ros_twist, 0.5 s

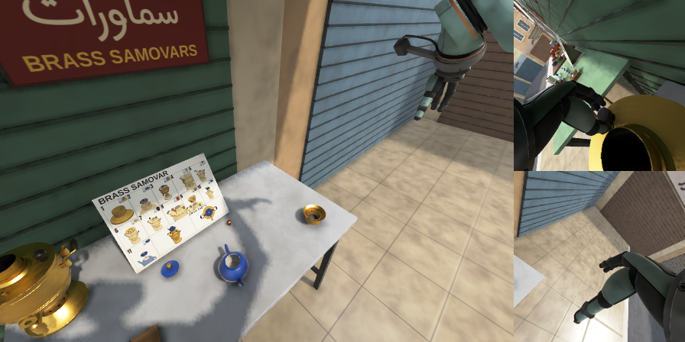R 521 -439 577, 0 0 -100, 50 -87 1, 81, tips 13 -10 103, 18 89 104, 3 90 105. L 410 639 246, 0 0 -100, 45 -89 0, 28, tips 12 -19 105, 20 -60 105, 5 -60 105. Base. Camera 113 -9 742, 80 -9 -60, -10 -99 1

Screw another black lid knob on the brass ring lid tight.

right_twist: {linear: {x: -0.001, y: 0.000, z: 0.001}, angular: {x: 0.00, y: 0.00, z: 0.00}}
right_gripper: {position: 0.081}
right_thumb: {thumb_x: 0.000, thumb_y: 0.000, thumb_z: 0.000}
right_index: {index_x: 0.000, index_y: 0.000, index_z: 0.000}
right_middle: {middle_x: 0.000, middle_y: 0.000, middle_z: 0.000}
left_twist: {linear: {x: -0.001, y: 0.001, z: 0.001}, angular: {x: 0.00, y: 0.00, z: 0.01}}
left_gripper: {position: 0.017}
left_thumb: {thumb_x: 0.000, thumb_y: -0.014, thumb_z: 0.000}
left_index: {index_x: 0.000, index_y: 0.010, index_z: 0.000}
left_middle: {middle_x: 0.000, middle_y: 0.011, middle_z: 0.000}
cmd_vel: {linear: {x: 0.000, y: 0.000}, angular: {z: 0.000}}
